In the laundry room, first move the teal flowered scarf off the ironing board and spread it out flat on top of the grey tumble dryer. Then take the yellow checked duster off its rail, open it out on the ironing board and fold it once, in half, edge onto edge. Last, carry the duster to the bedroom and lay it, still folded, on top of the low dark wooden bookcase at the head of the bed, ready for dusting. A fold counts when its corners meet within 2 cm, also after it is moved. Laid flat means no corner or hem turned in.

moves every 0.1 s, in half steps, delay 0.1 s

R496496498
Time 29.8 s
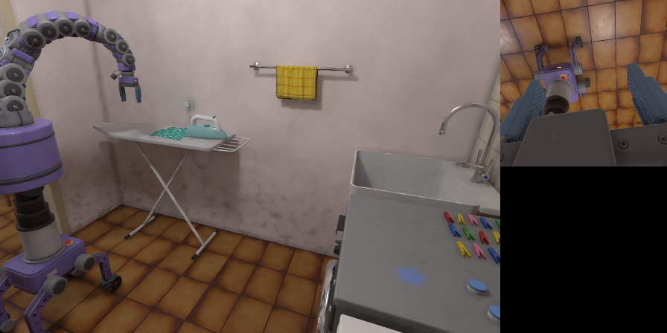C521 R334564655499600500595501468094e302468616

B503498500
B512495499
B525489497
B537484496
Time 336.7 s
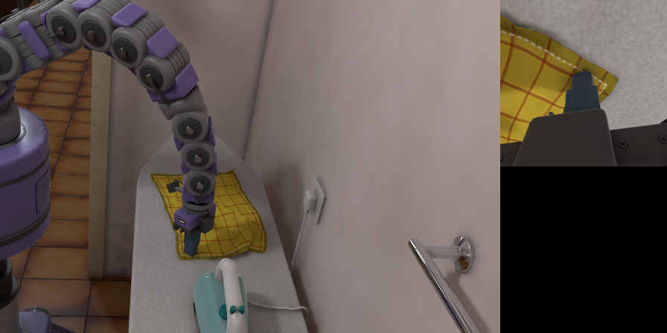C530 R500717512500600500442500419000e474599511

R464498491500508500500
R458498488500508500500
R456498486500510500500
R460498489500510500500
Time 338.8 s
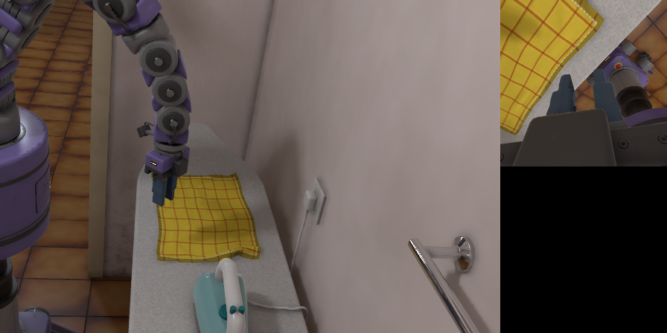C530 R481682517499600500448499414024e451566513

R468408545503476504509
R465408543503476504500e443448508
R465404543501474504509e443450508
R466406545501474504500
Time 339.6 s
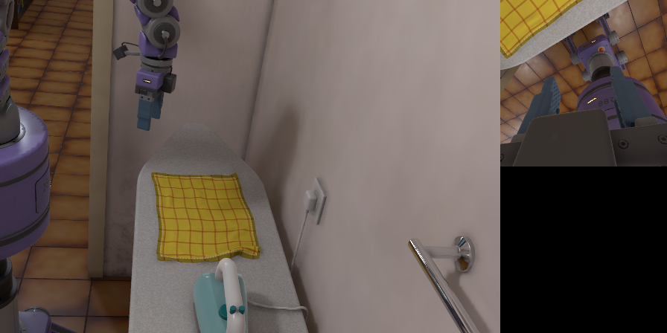C530 R467643536495600499483498401059e425543520

R465406543501476504509
R465408543501474504500
R467406543501474504509
R467406543501476504500
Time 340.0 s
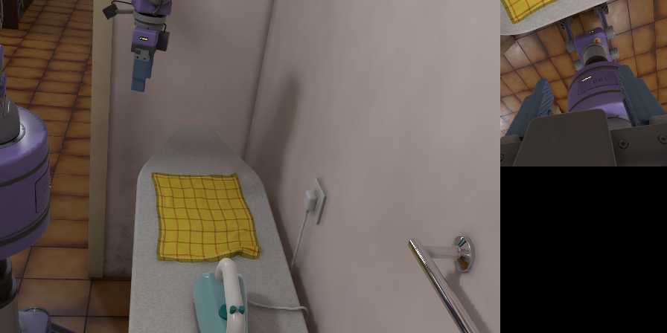C530 R460623545494600499501499400076e415534523

R467408543501476504507
R469416541501478504500
R470426534501480504500
R479442525502484502500e493484507
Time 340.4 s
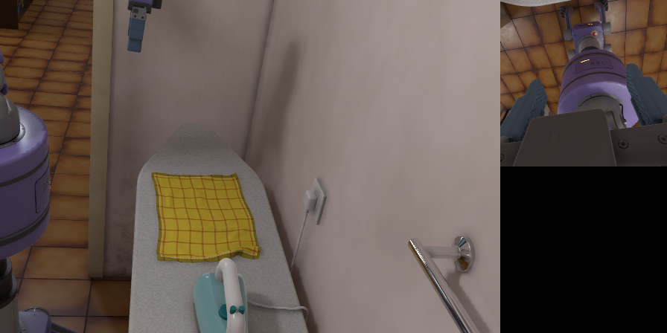C530 R453604553492600498518499402092e409527527

R486464516502490502500
R495482507
hold
R496496499
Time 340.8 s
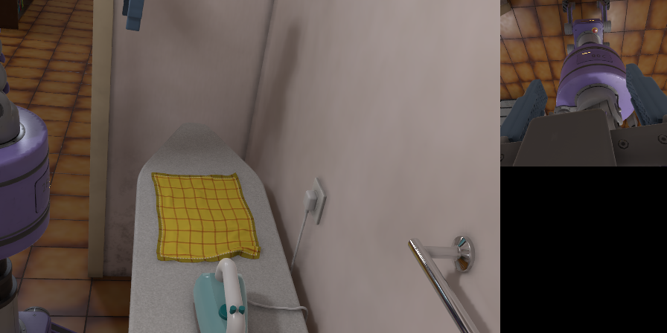C530 R451596557492600498526500403092e407525528

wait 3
R495498497
hold
R497498496
hold
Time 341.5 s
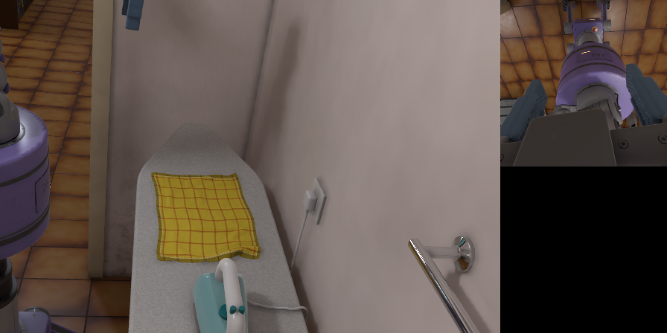C530 R451596557491600498526500403092e407525528

hold
hold
R503508495
R515522492500500500493
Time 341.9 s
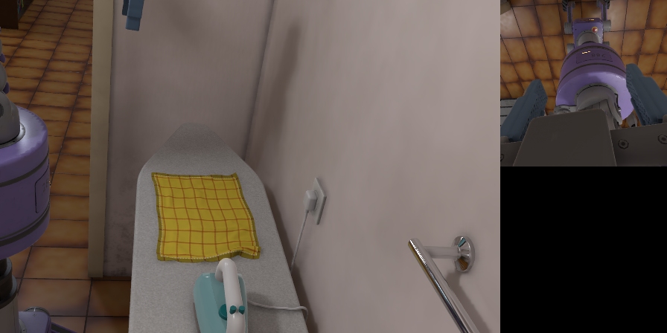C530 R451596557491600498526500403092e407525528

R531544488
R546564484500500498488
R558578480499500496500
R560584478499500496492
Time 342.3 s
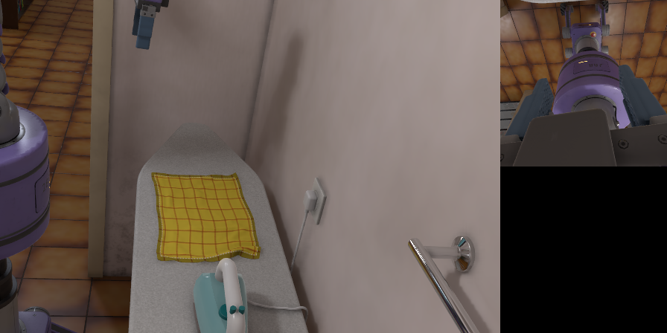C530 R459607554491600498526500403077e413529528

R560584478
R562584478501500496492
R564586477501500496500
R566586479501500494492
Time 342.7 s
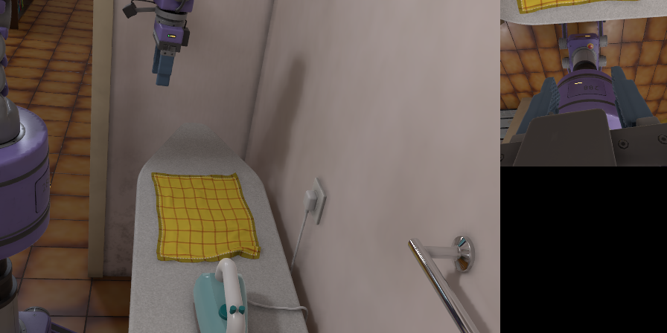C530 R472626550493600498526500403061e427537527

R564586477
R562586478501500496492
R562586478501500496500
R564584477499500496492
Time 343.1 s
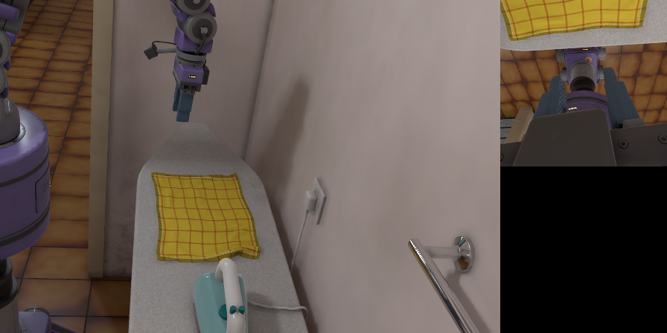C530 R486646545494600499526500403045e442548527

R564586479499500494500
R564586479501500494492
R562586478
R564586477499500496492
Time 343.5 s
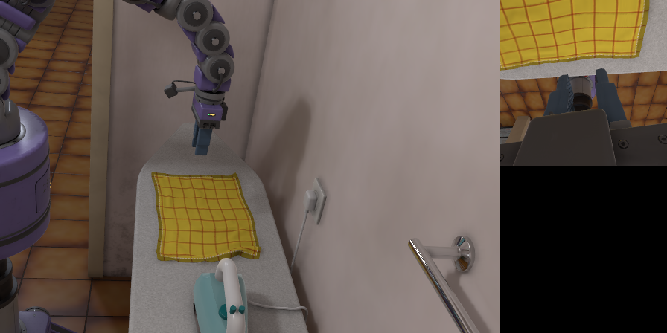C530 R501667540496600499526500404028e460566528

R564586479499500496500
R560586480499500496492
R564586479501500494500
R564586479501498494495
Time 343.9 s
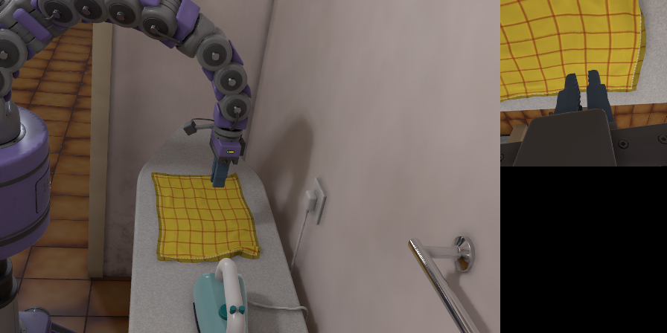C530 R513684536497600499526500403012e470578529

R564586479
R560584482499500496495e547600534
R554578483499500494500e541596531
R544570482
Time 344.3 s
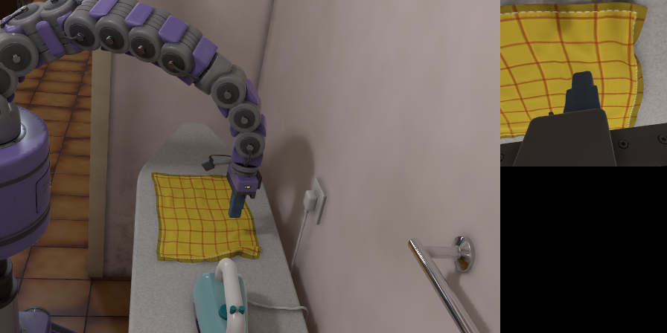C530 R527703532498600500526501404000e481598534

R530562484
R522558481
R533534459
R548512435
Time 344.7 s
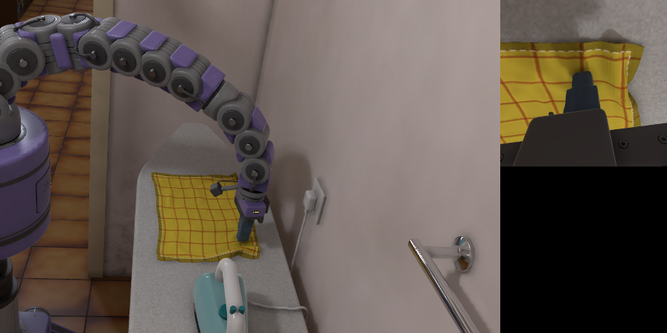C530 R533716528499600500527500404000e487614537

R555500426
R556496426
R544474438
R528442454500500498510
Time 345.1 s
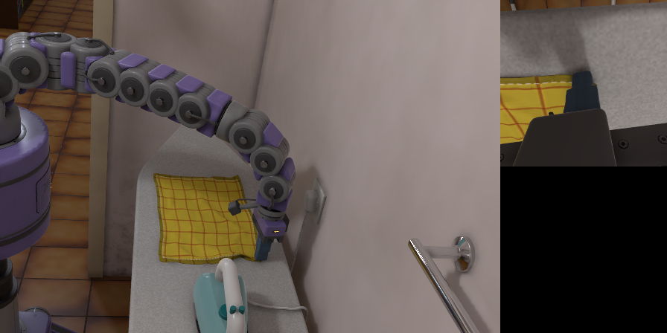C530 R545717512499600500527500404000e494627529

R502426486500500498507
R468438514e487414506
R450444535498500502506e478396513
R439442543499500504500e470404516
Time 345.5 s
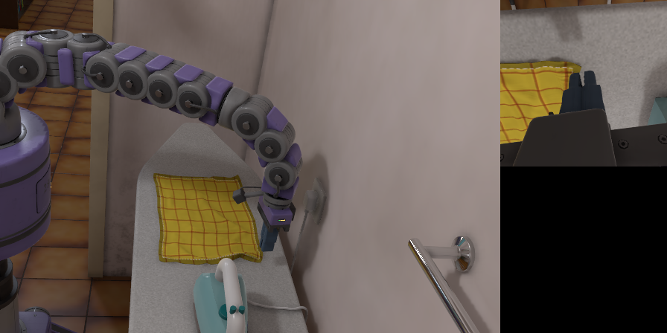C530 R544704510500600500527500404004e493618526

R437442545499500504506e463422521
R434440547499502504500e455430524
R430440550499500504500e452430517
R428440550499500504504
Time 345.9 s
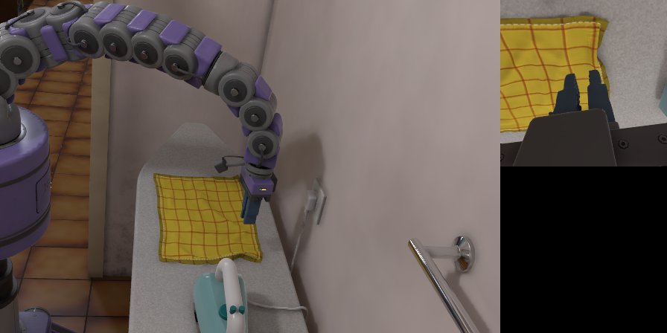C530 R530692521498600499527499404014e484598530

R428436548499502506500
R424434549499502506505
R422434551499500506500
R424436551499500506504
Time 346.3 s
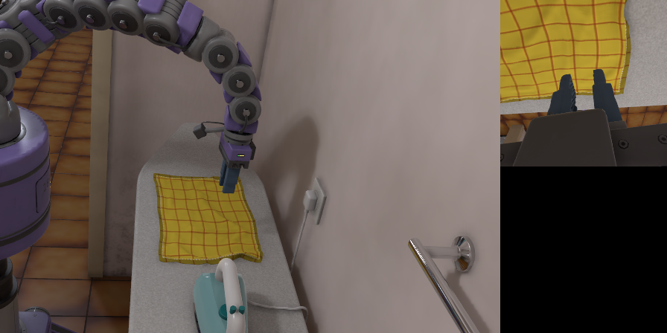C530 R515678532496600498527499404023e472581529

R432440548501502506500
R443450538501502506500
R459464528
R476482515
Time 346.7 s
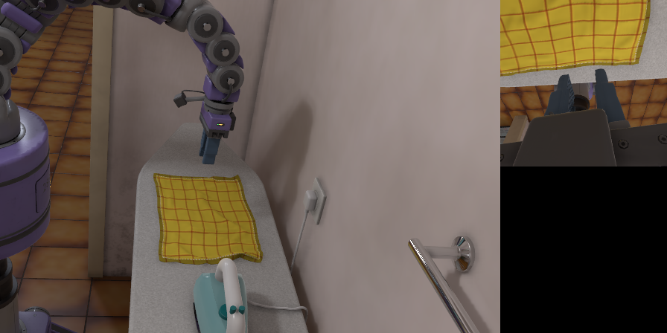C530 R502667541493600497527499404027e462568529

R489492506
hold
hold
hold
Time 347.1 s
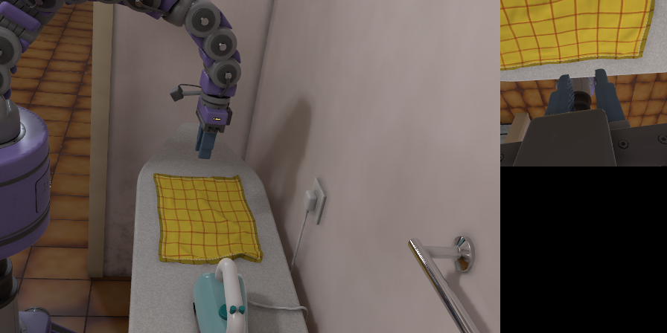C530 R500665543492600497527500404027e460566530

R497504510
R497512523
R498524543500502498500
R500534561501504496500
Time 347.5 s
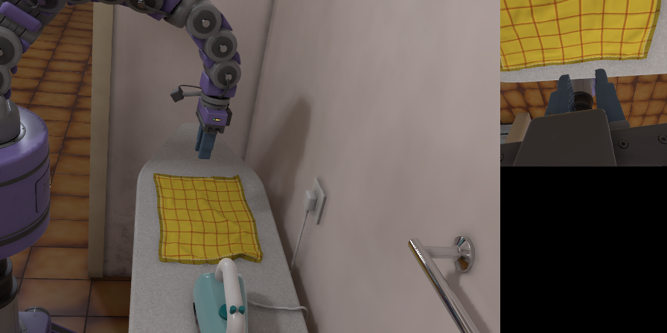C530 R500668546492600497526500404027e461566532

R500544577501504496500
R501548585501506496500
R500550589501506496500
R502548589503504494500
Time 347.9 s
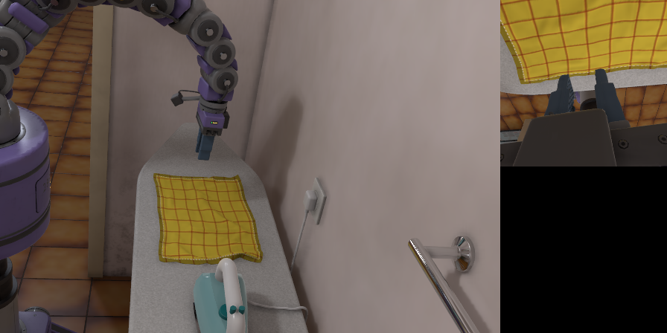C530 R500678563494600498523499403027e465572544

R500550587503504494500
R500550587501506496500
R502550587501506496500
R501550583503504494500
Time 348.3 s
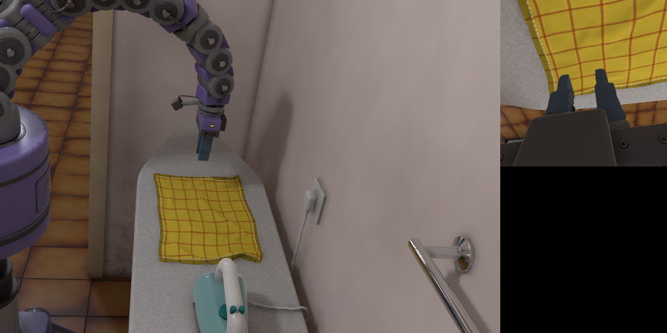C530 R500689582496600499519499402027e468579560

R499552567503504495500
R501552548503504495500
R500556526
R498556512
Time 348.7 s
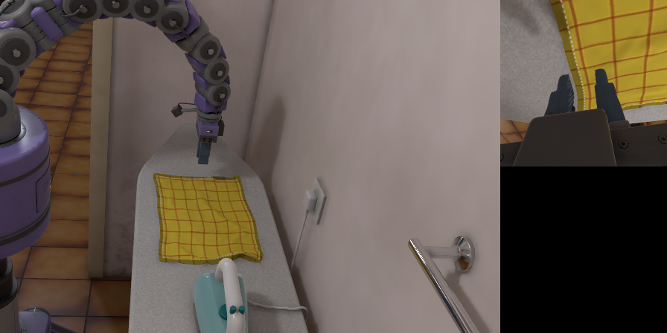C530 R500701595499600500516500401027e470589574

R501554504
R500554500
R497544496
R497526496
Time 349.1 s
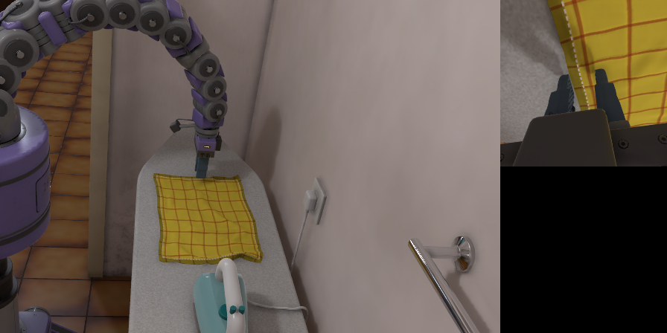C530 R500714596499600500516500401027e472599578

R500510498
hold
hold
hold
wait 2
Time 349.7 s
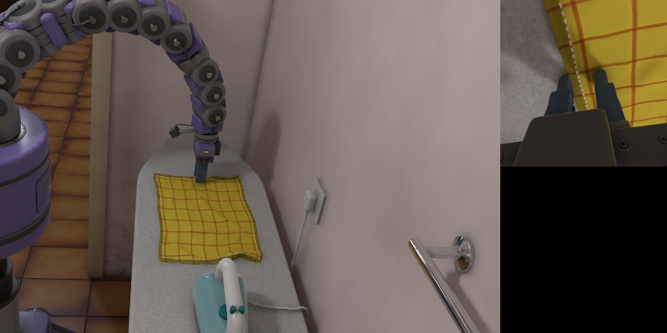C530 R500717596499600500516500401027e473602579

R500496498
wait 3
R499498496
R499500494
R499502492
R497502494
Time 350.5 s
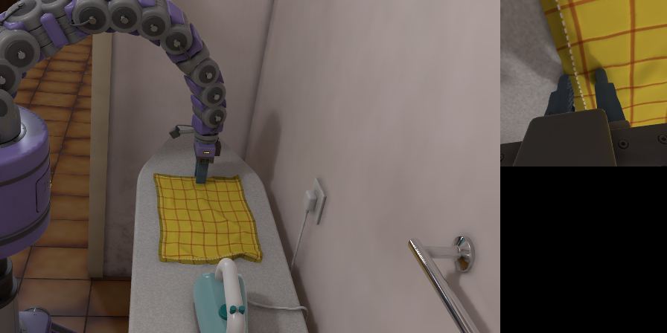C530 R501717596499600500516500401027e473603579

R498502498
R498502498
R498502498
hold
R498502498500500500495
hold
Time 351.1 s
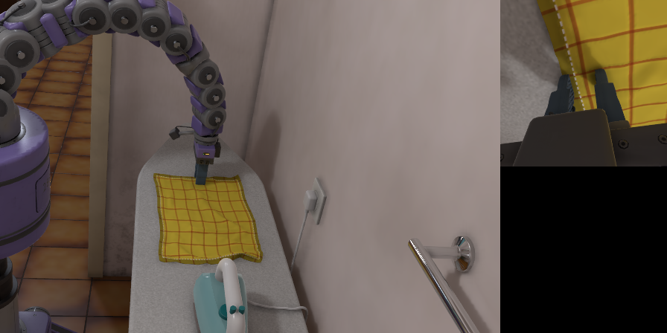C530 R501718595500600500516500401027e473603578

R498504498
hold
R498502498500500500494
hold
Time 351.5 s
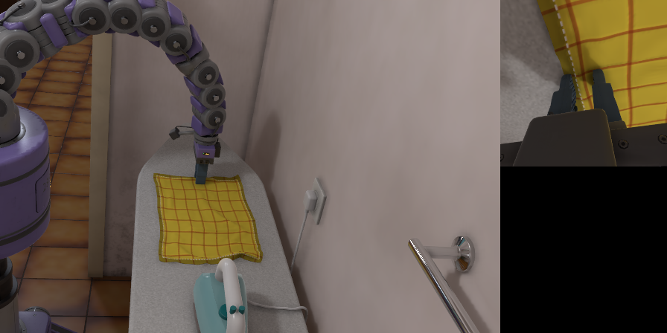C530 R501718596500600500516500401022e473603578

hold
hold
R497504496500500500494
hold
R497502496
